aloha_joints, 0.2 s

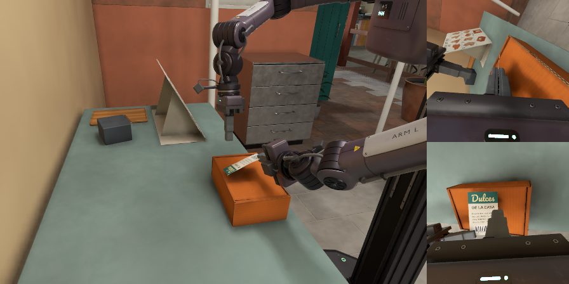R joints 78 19 -101 75 -62 4 132, 505 -15 956, -6 25 -97, 23 -94 -26, 0. L joints 40 55 -96 97 4 20 -30, 412 53 926, 29 -88 -37, -40 24 -88, 0. Torso joints 882. Base. Camera 563 739 1314, -1 -89 -45, -100 0 4
[0.704, 0.967, -1.672, 1.699, 0.077, 0.346, -0.525, 0.00, 1.365, 0.333, -1.766, 1.312, -1.086, 0.067, 2.304, 0.00, 0.882, 0.000, 0.000, 0.000]

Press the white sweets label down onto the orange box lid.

[0.681, 0.956, -1.686, 1.665, 0.105, 0.367, -0.540, 0.00, 1.321, 0.250, -1.781, 1.242, -1.052, 0.044, 2.313, 0.00, 0.883, 0.000, 0.000, 0.000]
